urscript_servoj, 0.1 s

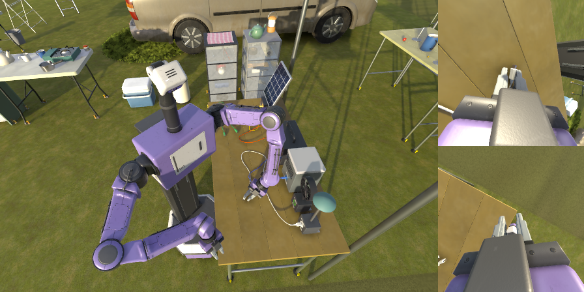R joints 77 55 80 125 -105 -87 108, 454 -171 116, 37 -2 -93, -7 -100 0, 24. L joints 114 15 7 107 28 -38 -93, 350 175 27, -33 -43 -84, -90 -14 42, 17. Torso joints 821. Base. Camera 677 -330 1154, -48 45 -75, 72 69 -4
servoj([1.3421, 0.9684, 1.3989, 2.1890, -1.8335, -1.5252, 1.8830]) # right
rq_move(190) # right
servoj([1.9897, 0.2687, 0.1177, 1.8671, 0.4878, -0.6574, -1.6250]) # left
rq_move(208) # left
set_torso([0.821])
set_base([0.000, 0.000, 0.0000])

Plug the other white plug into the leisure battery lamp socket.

servoj([1.3427, 0.9648, 1.3995, 2.1850, -1.8304, -1.5261, 1.8820]) # right
servoj([1.9856, 0.2791, 0.1209, 1.8974, 0.4781, -0.6136, -1.6515]) # left
rq_move(209) # left
set_base([0.000, 0.000, -0.0002])
